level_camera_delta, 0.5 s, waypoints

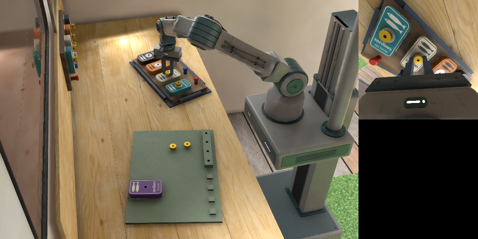R -58 1107 1573, -1 100 0, -97 -1 25, 23. Base. Camera 1174, -1 66 75, 100 1 0

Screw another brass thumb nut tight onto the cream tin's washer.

R499502493498633499497 B500500500
